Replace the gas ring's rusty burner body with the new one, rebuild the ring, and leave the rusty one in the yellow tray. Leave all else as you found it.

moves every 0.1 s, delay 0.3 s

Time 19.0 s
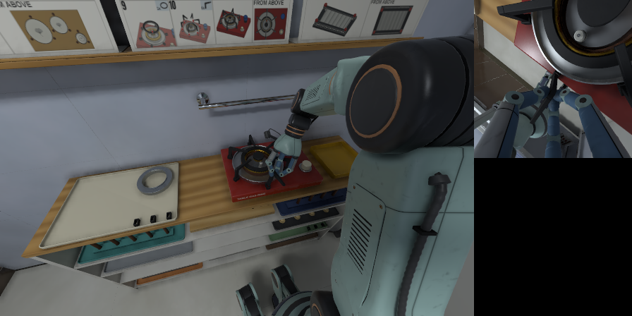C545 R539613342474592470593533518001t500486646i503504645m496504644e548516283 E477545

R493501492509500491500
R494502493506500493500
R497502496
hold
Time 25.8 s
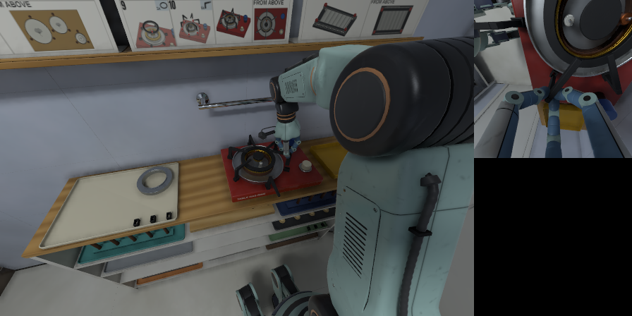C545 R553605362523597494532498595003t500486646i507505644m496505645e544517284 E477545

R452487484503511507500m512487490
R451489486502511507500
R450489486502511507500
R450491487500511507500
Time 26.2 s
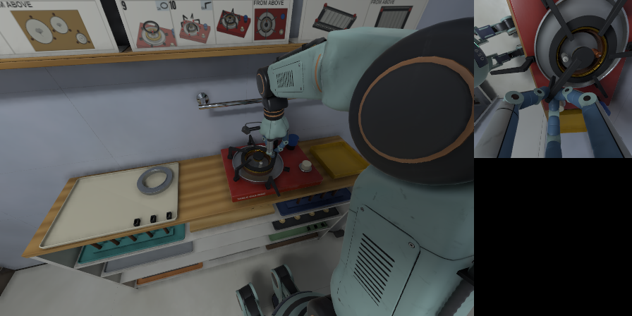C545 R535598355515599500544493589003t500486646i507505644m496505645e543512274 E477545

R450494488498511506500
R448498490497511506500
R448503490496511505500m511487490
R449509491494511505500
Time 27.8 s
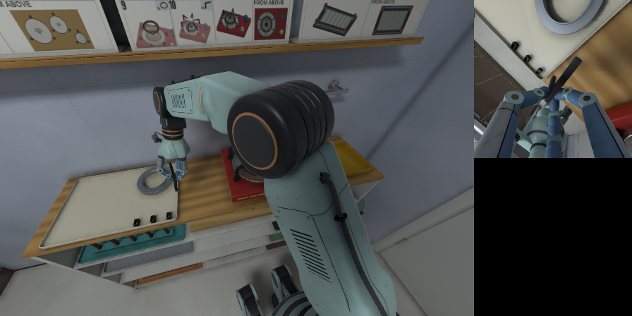C545 R448610334486595473588525541003t500486646i507505644m496505645e516528289 E477545

R463515472492509501500
R469512477493508501500
R478509484495506501500
R489505491
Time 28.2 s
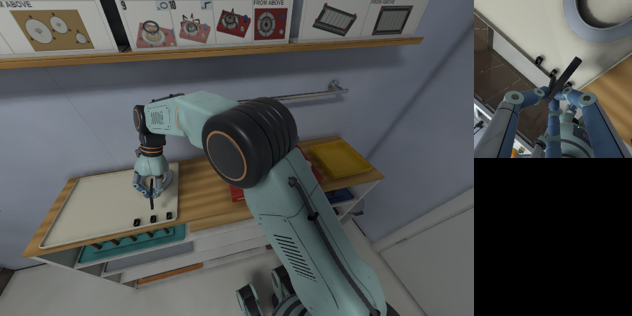C545 R431617321481591463592530525003t500486646i507505644m496505645e507534290 E477545

R497501497499501501500
hold
R500500501
hold
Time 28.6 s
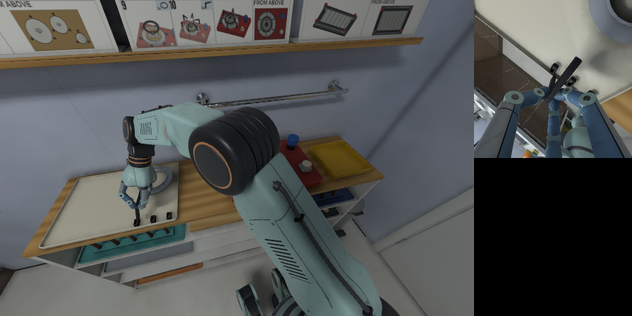C545 R423620315477588459593532517003t500486646i507505644m496505645e502538290 E477545

R498501500
R496502499
R495503499501500500500
R495503499
R496503499
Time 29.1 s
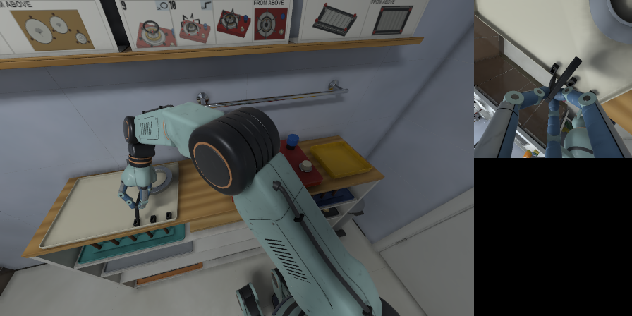C545 R422620315477588459593532516003t500486646i507505644m496505645e502538290 E477545

R496503499500501499500
R496503499
R495503498
R496503499m515488488
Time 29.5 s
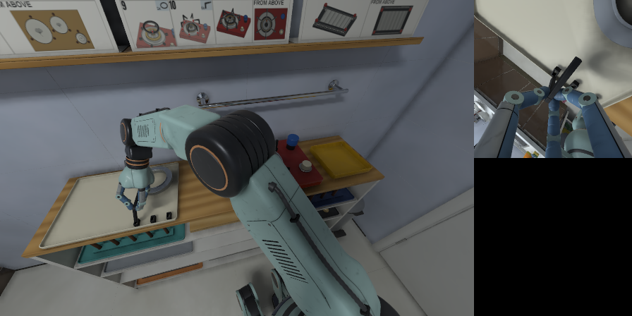C545 R420621315477588459593532516003t500486646i507505644m496505645e501539290 E477545

R497503500
R499502500
R500502500
R500502500
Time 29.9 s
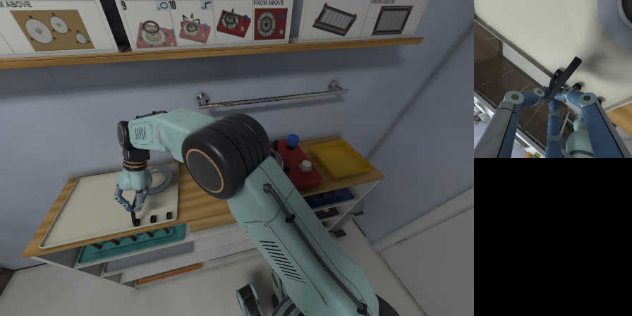C545 R418623314477589460594531516003t500486646i507505644m496505645e499541290 E477545

R500503500
R500503500
R500500500
hold
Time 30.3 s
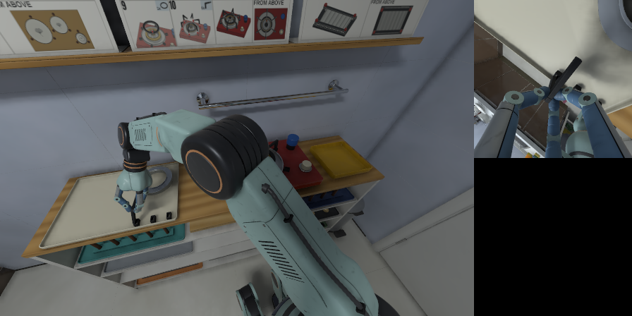C545 R418624314477589460594531516003t500486646i507505644m496505645e499541291 E477545

hold
hold
hold
hold
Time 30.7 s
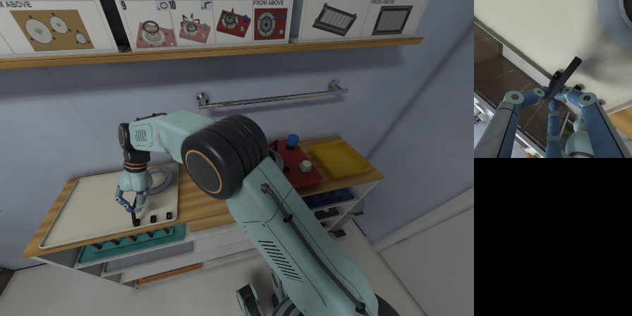C545 R418624314477589460594531516003t500486646i507505644m496505645e499542291 E477545

hold
R502500503502500498500
R503500505503500497500m514487488
R501500504505500495500
R499500500507500494500
R496500496508500492500
R494499494509500491500
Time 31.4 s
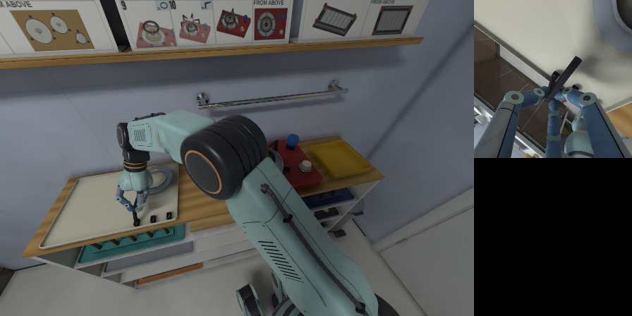C545 R419624315479590462594529516003t500486646i507505644m496505645e499542291 E477545

R493501493509500492500
R494501493507500493500
R497501495
hold
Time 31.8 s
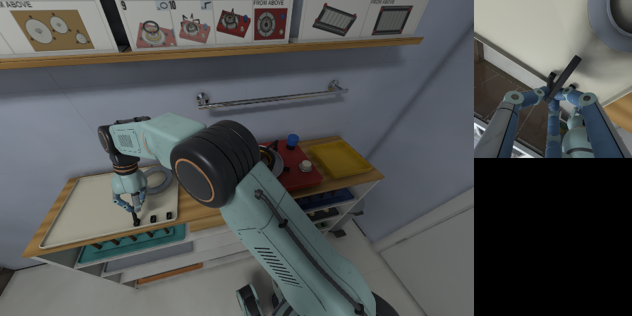C545 R417624314489595472597516519003t500486646i507505644m496505645e495542287 E477545

hold
hold
R499501499
R499503498500499500500
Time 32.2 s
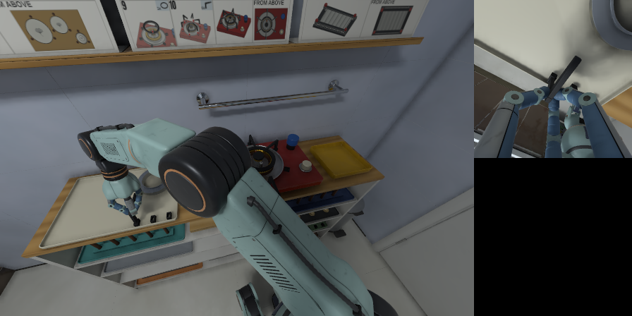C545 R416625313495597478598509519003t500486646i507505644m496505645e492543285 E477545

R499505498
R499505498t500512494i490494493m511490492
Rt500504498i496498498m504496497
Rt500499500i501501500m499500500
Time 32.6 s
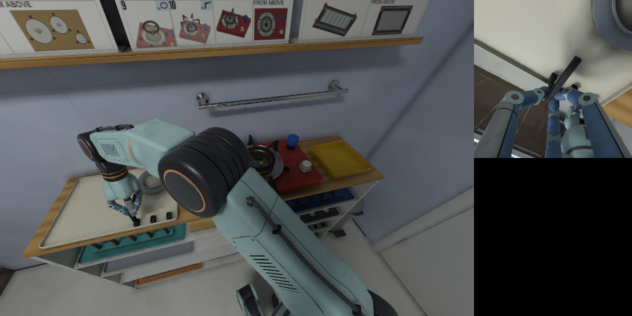C545 R416626312495597478598509520003t500486646i507505644m496505645e492544285 E477545

Rt500497500i503502500m497502500
Rt500496500i504502500m496502500
Rt500491500i508504502m488506501
Rt500493500i509504502m488506501
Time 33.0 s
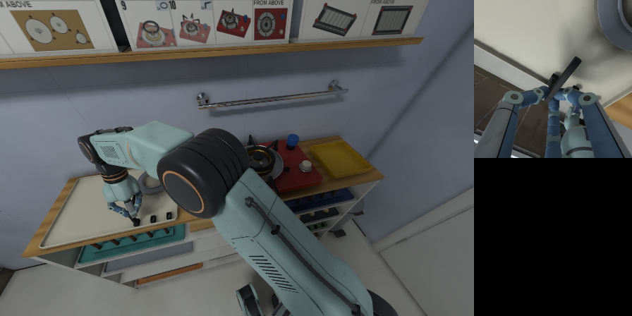C545 R415627312495597478597509520006t500484647i508505644m495505645e492544285 E477545

Rt500498500i507504502m490504501
Rt500501500i505502501
hold
R500498501
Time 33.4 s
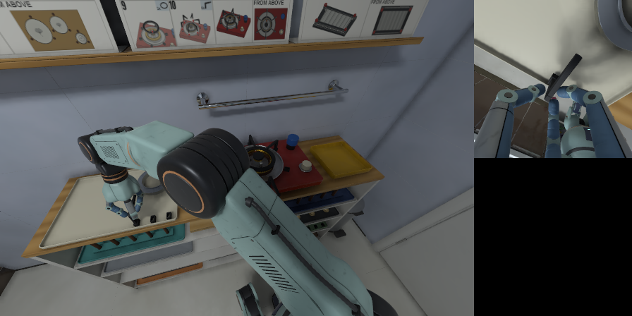C545 R415627312495597478597509520023t500476647i515509645m485510646e492544285 E477545

R499487504
R499475508
R508471516502497502500
R520475523504493504500
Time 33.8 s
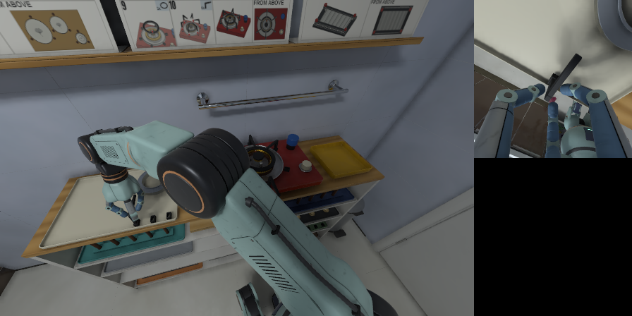C545 R415627312495597478597509520030t500477647i520511646m480512646e492544285 E477545

R533481528506489506500
R542487530507486507500
R546489532507486507500
R545490532507486507500
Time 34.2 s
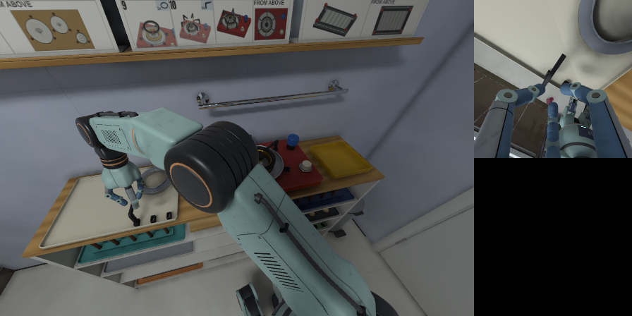C545 R419616318494598480596511525030t500477647i520511646m480512646e496540286 E477545

R545491532508485507500
R545491532508485507500
R546491532507486507500
R545491532507486507500
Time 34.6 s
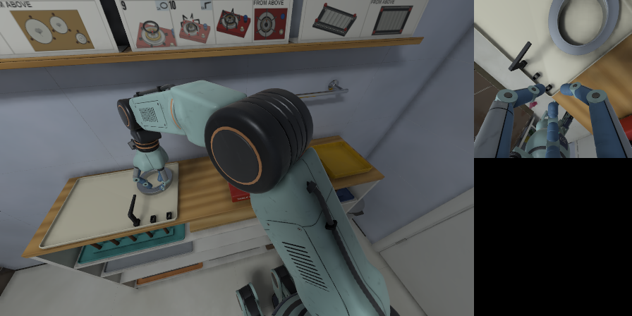C545 R438611332486598488587518546030t500477647i520511646m480512646e512528285 E477545

R545493532508486507500
R545495532509486507500
R546496533510485506500
R546498533511485505500
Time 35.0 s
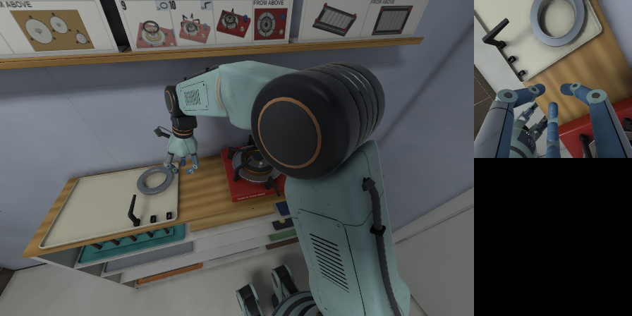C545 R457607346477597495573520566030t500477647i520511646m480512646e525522284 E477545

R546500533511486505500
R545501532511487505500
R545501532511487505500
R544502531511487504500
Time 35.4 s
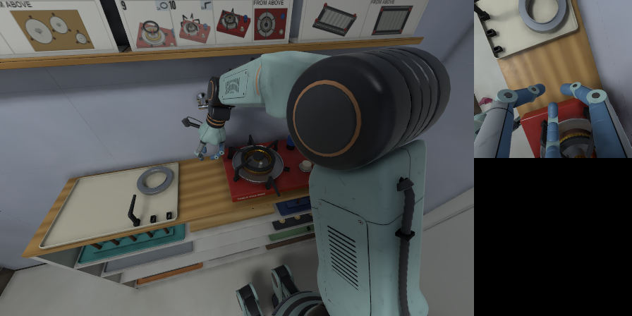C545 R477605360468595503554516582030t500477647i520511646m480512646e534519284 E477545

R536503526509489503500
R525503518507492502500
R513502510
R504501503
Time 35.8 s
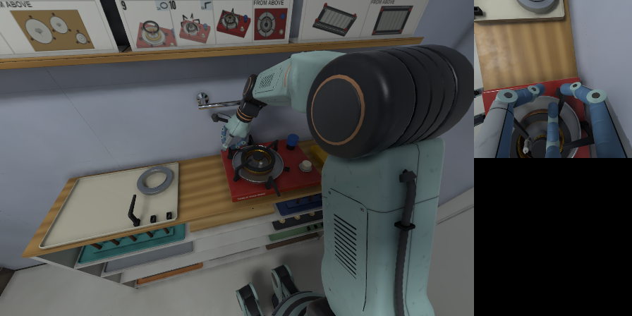C545 R497605374459591511536505593030t500477647i520511646m480512646e540519287 E477545

hold
hold
R495509501501499500500
R490518503
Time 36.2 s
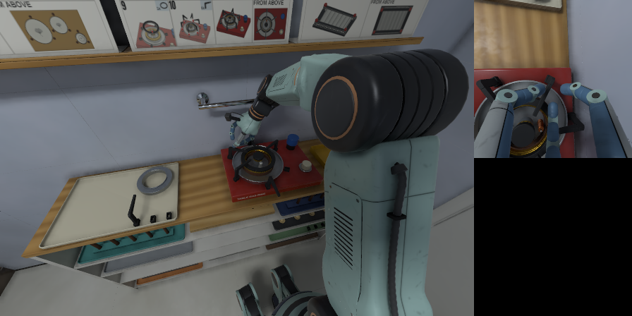C545 R504606379457589513529500596030t500477647i520511646m480512646e542521290 E477545

R489521503
R492518501t500505500i496498500m503498500
R496511500
R499504500t500505500m503498500
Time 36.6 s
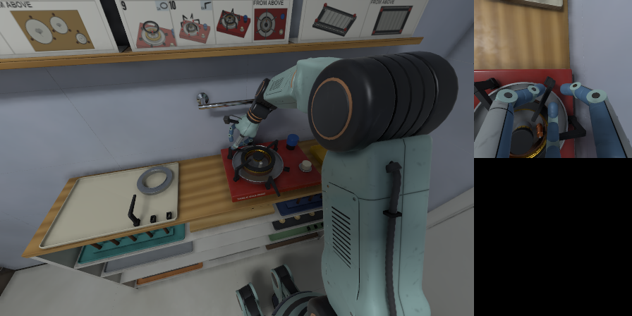C545 R502610380457589514528499596030t500477647i520511646m480512646e541522292 E477545

Rt500505500i496498500m504498500
Rt500505500i496498500
R500500500500500499500t500505500i496498500m504498500
Rt500503500i496498500m504498500
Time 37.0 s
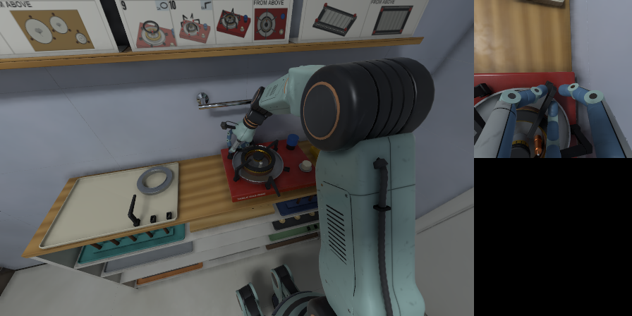C545 R499615380457589514528499596022t500482647i516509646m483510646e540523294 E477545

Rt500499500i501500500m504498500
Rt500502499i499499499m500499500
Rt500509496i492494495m506495496
Rt500515493i484490491m513492491
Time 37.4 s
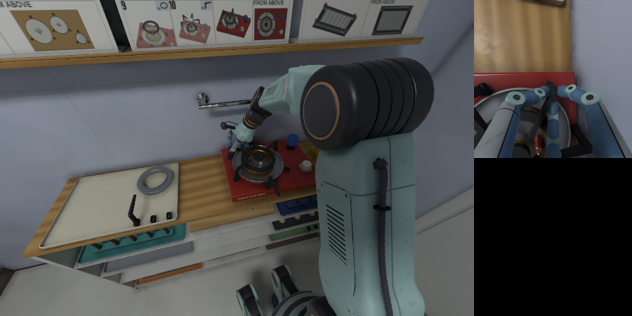C545 R500615380457589514529499596014t500486647i513508647m487508647e540523294 E477545

Rt500518491i481488488m518489488
Rt500517490i487488490m514489490
Rt500517490i490488492m511489492
Rt500516491m510489492
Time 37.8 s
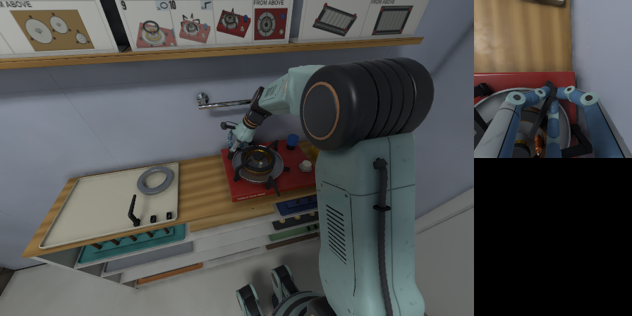C545 R500615380457589514529499596007t500488647i508507645m491507645e540523294 E477545

R500498500m510488492
R501493500
R501486500501501501500t500517491i491487492m509488492
R501483500
R502482499i492486492m509488492
R508481497
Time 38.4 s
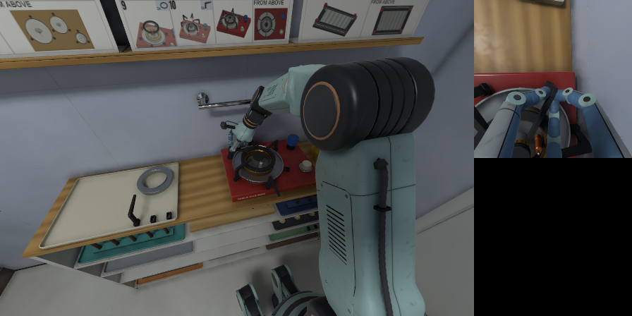C545 R500614380457589514528499596004t500488646i506507644m493506644e540523293 E477545

R517481495502500500500
R530482491504500500500t500518490i493486493m508488493
R540482488504499500500
R545484487503499500500
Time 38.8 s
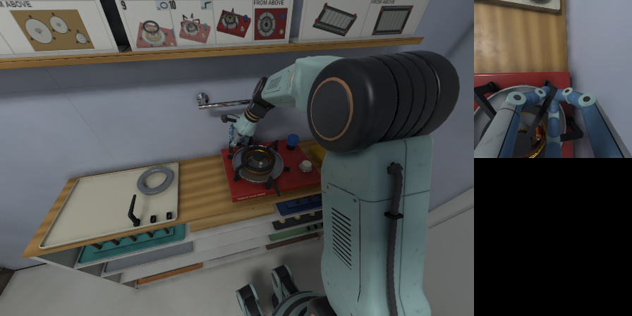C545 R501606380457589515529498596004t500487647i506506644m493506644e541520290 E477545

R547486488
R547489490499500499500t500519489i494486493m507488493
R548492492496500498500
R546499494492499496500i495486494m506488494
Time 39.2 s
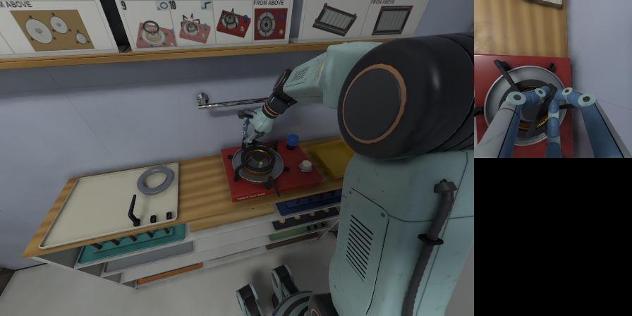C545 R517599375456588520529493596004t500487647i506506644m493505644e546515281 E477545

R544506497488499495500
R538513501485500495500
R533517503483500495500i496485494m505487494
R530519504483500494500
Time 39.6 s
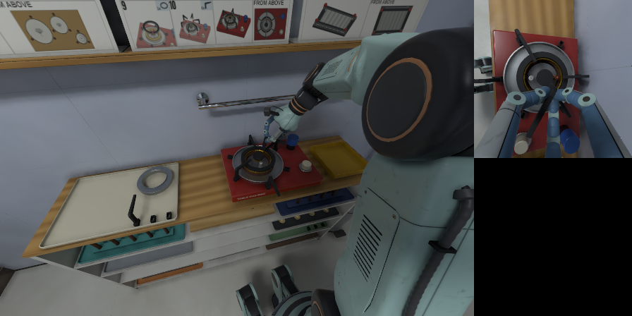C545 R537595371458590515528497596004t500487647i506506644m493505644e549514280 E477545

R529519503483500494500
R525517503485500496500
R521514502489500497500t500520488i497486495m504487495
R512507501494500498500
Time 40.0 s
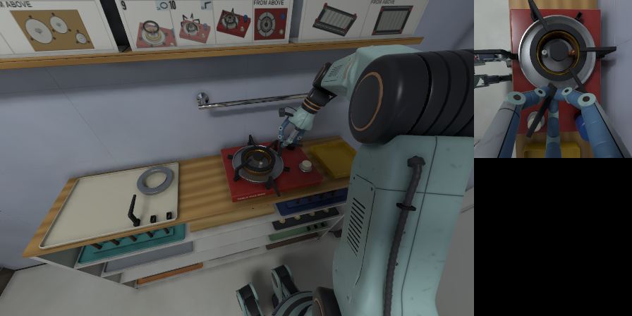C545 R553602371465593493529517594004t500487647i506505644m493505644e555522293 E477545

hold
R500500500
R500500500500500499500
R500500500
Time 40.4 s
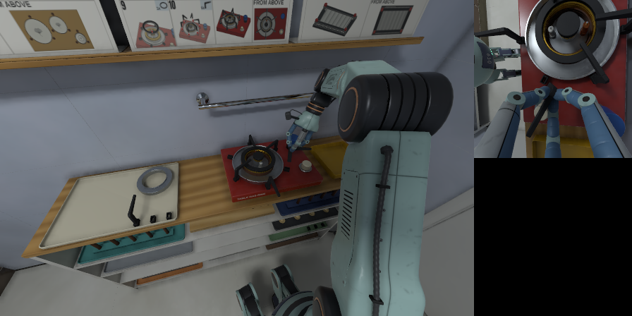C545 R561607371469592478530532590004t500487647i506505644m493505644e559530303 E477545

hold
hold
R499501498500499500500
R498502496t500521487
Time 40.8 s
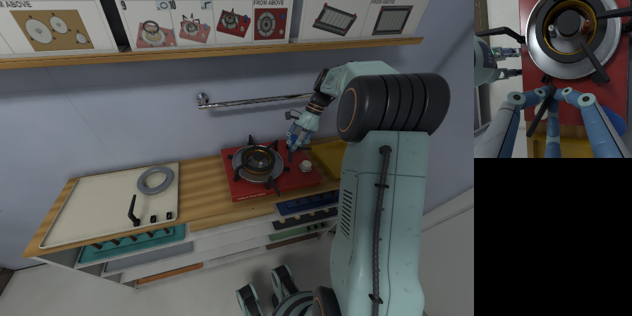C545 R561607371470593477530532590004t500487647i506505644m493505644e559530303 E477545

R498502495
R498502495
R498502495500499500500
R498502496
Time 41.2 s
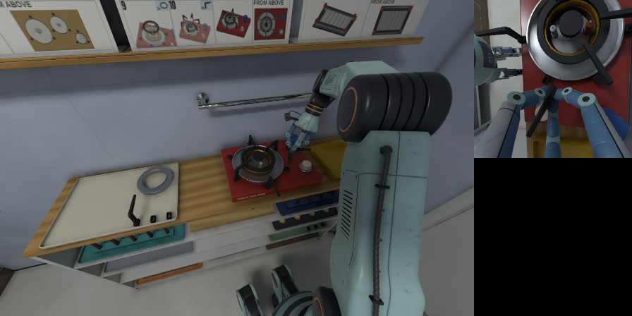C545 R561608370470593477529532590004t500487647i506505644m493505644e559529303 E477545

R499502495
R499502495
R498502495500499500500
R498502495
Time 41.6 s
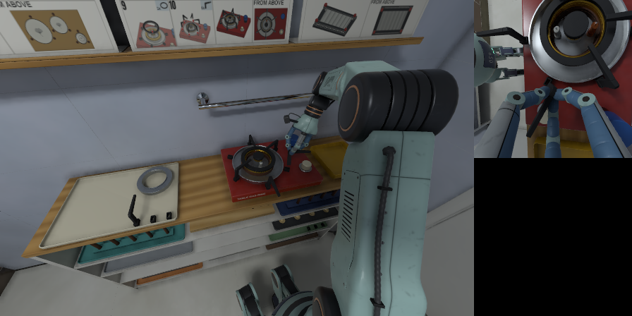C545 R560609368470593477529531591004t500487647i506505644m493505644e558528302 E477545

R498502496
R499502498
R499502499
R500502500
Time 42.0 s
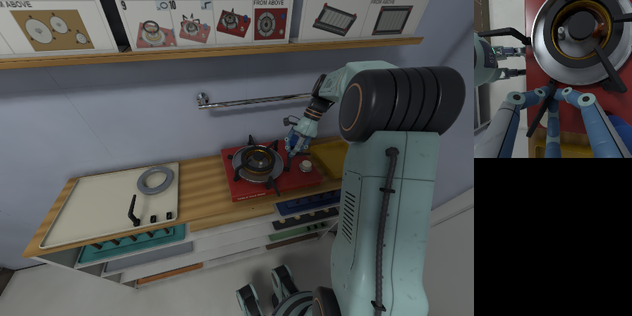C545 R559610366471593477528531591004t500487647i506505644m493505644e557527300 E477545

R500502500
R500502500
R500502500
R500502500
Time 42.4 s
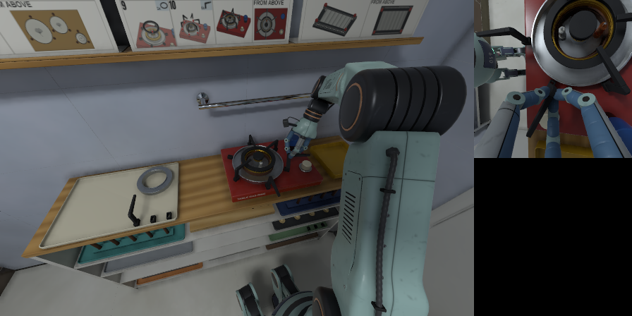C545 R559611366471593477528531591004t500487647i506505644m493505644e557527300 E477545

R500500500
hold
hold
hold
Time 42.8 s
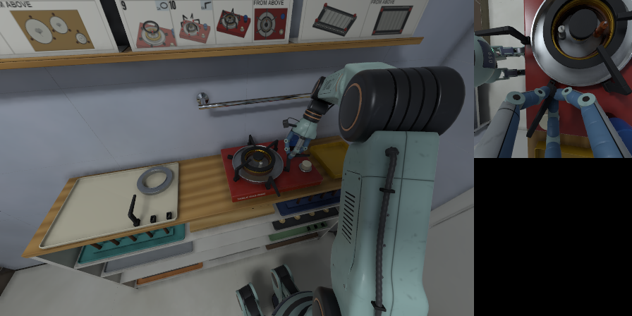C545 R559612366471593477528532591004t500487647i506505644m493505644e557527300 E477545

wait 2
R498500502501500500500
R497500504504500501500
R497500503507500502500
R499500499509500502500
R501501494511500503500
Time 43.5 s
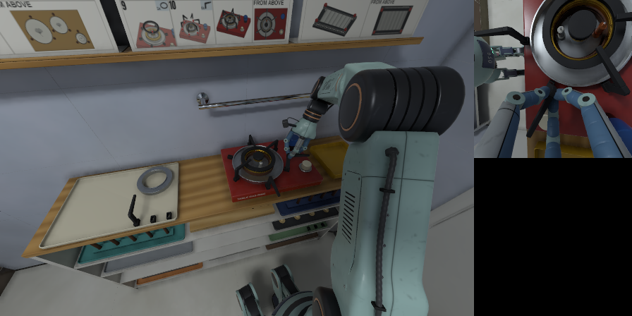C545 R559612366470593478528530591004t500487647i506505644m493505644e557527300 E477545

R503501491512500503500
R504501491511500503500
R503502492509500503500
R502502495
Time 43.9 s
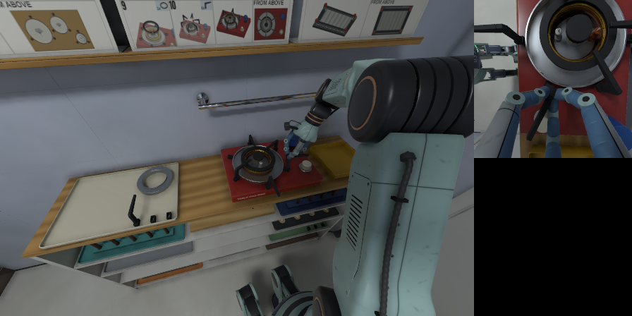C545 R558612365467594491526518595004t500487647i506505645m493505644e556523295 E477545

hold
hold
R500499500
hold
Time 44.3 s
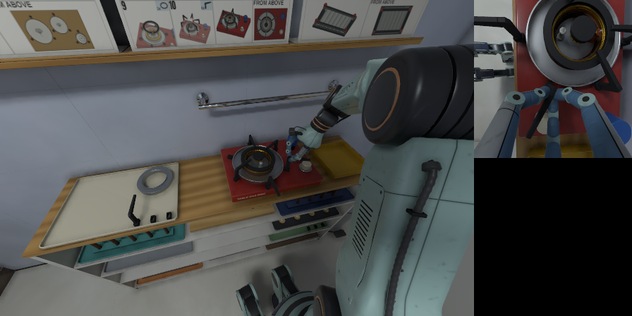C545 R559613363464593501526509596004t500487647i506505645m493505644e556519288 E477545

R501501499
R501504499501501499500
R501505498
R501504498t500516491i495493496m503491496
R501504499t500506498i499496499m501497499
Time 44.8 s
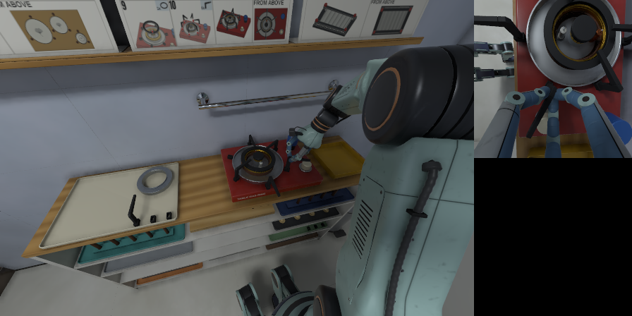C545 R560613363464593501526509596004t500487647i506505645m493505644e556519288 E477545

Rt500499500i501501500m499500500
Rt500497500i503501500m497501500
Rt500496499i505502500m495502500
Rt500491499i512506501m489506501
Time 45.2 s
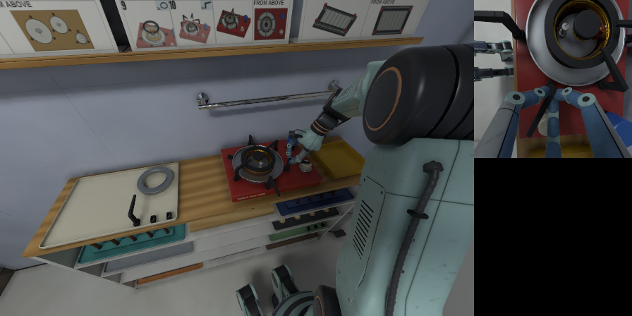C545 R560615362465594502527508596005t500486647i506505645m493505644e556518287 E477545

Ri511505502m490505502
Rt500496500
R501498500
R505488498t500501500
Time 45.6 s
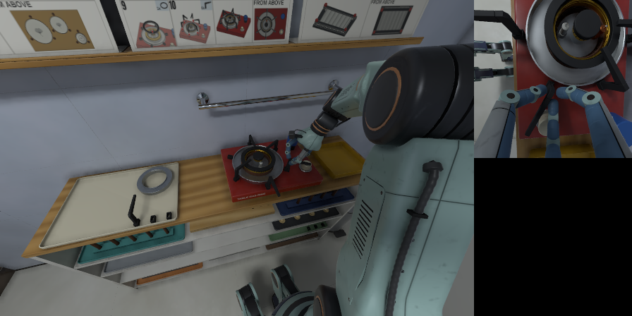C545 R560615362465594502527508596022t500478646i514509645m485509645e556518288 E477545

R509478496500499500500
R505474493501497499500
R497475493502493498500
R483486493503489496500
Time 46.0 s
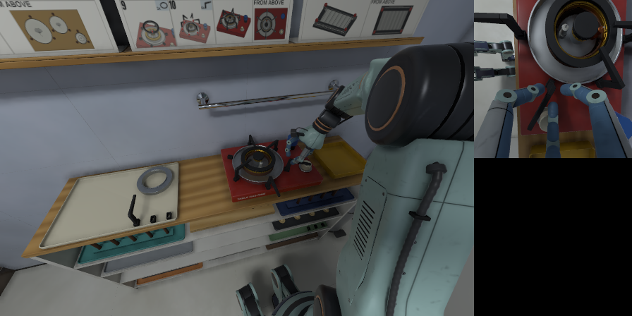C545 R561612362465594502527508596030t500476647i519511646m481511646e556518287 E477545

R471497495504486494500
R466501495504484494500
R465501495503483494500
R466501495503483494500
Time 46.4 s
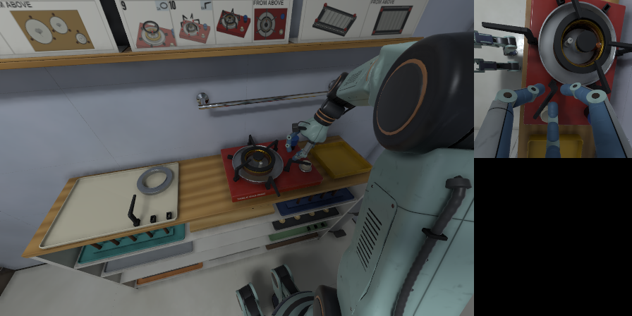C545 R558604359469595501515504599030t500477646i519512646m481511646e553515281 E477545

R466501495503483495500
R465501494503484495500
R465501495503484494500
R465501495503483494500
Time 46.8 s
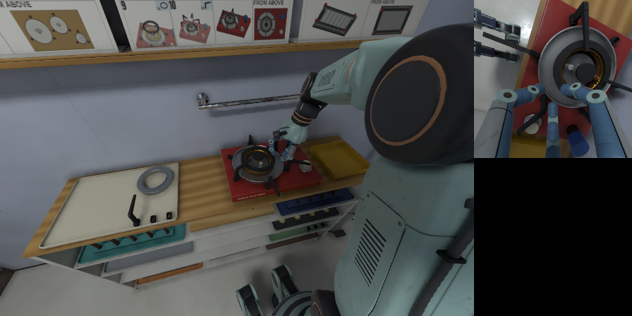C545 R543604357478598499490498599030t500477646i519512646m481511646e548513276 E477545

R466501495503483495500
R466502495503484495500
R466503495502484495500
R465505495502483494500
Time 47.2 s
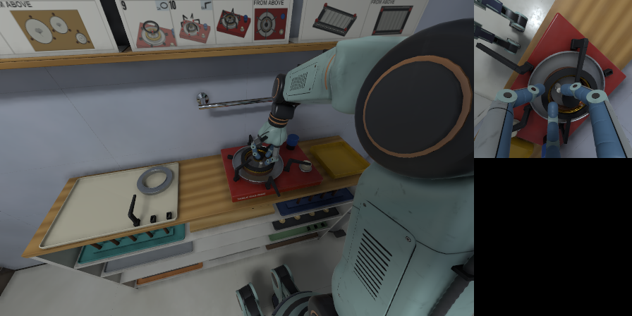C545 R528605354487599499465496594030t500477646i519512646m481511646e545512274 E477545

R466506495501483494500
R470506495501486495500
R476506496501489497500
R487504498500493499500
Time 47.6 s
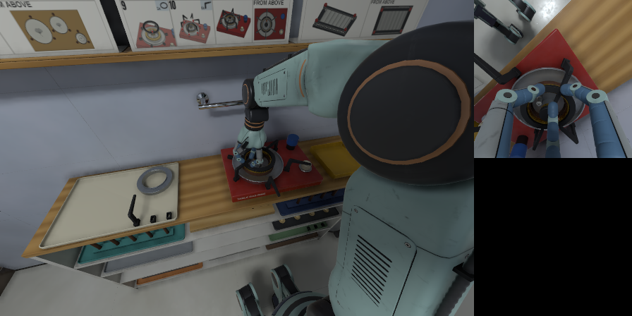C545 R513607352496600501443497582030t500477646i519512646m481511646e541513275 E477545

R496501499
R500500500500500500500
hold
hold
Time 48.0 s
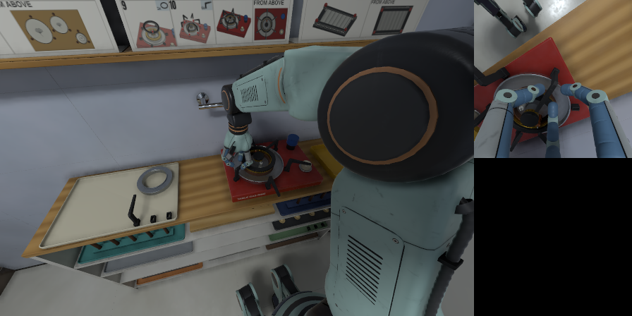C545 R505609351501600501432500573030t500477646i519512646m481511646e538514277 E477545

R499507500
R498513501
R498515501
R500513500t500505500i496498500m503498500
R500508499
